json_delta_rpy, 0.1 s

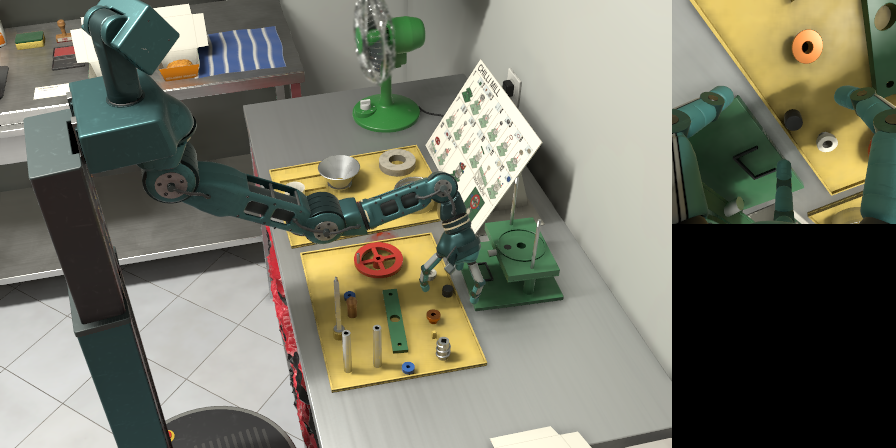R 639 -143 67, -6 1 -100, -36 93 3, 110, tips 0 -63 153, 55 32 153, -55 32 153. Base. Camera -1 -1308 1356, 23 73 -64, 94 -33 -4

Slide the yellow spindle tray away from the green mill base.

{"arm": {"position": {"x": 0.8, "y": -0.1, "z": -9.7}}}
